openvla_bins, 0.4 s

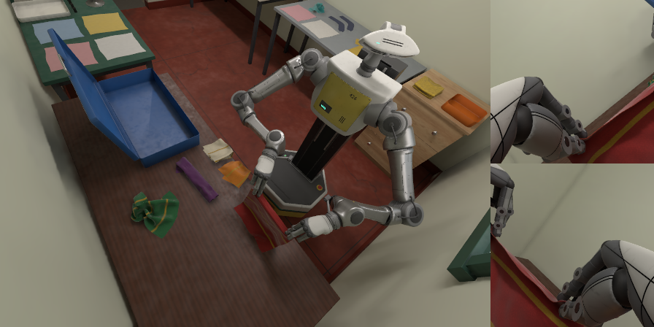R 48 117 896, -36 88 33, -23 26 -94, 0, tips 17 41 135, 27 55 136, 7 53 137, -11 47 61. L 167 266 822, -68 56 47, 64 14 75, 0, tips 17 -43 135, 27 -54 136, 6 -52 136, -11 -46 60. Base. Camera 1776, 14 -53 -84

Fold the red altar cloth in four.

140 130 151 127 129 130 0 128 128 128 128 128 128 128 128 128 128 128 128 140 129 151 128 128 128 0 128 128 128 128 128 128 128 128 128 128 128 128 128 128 128
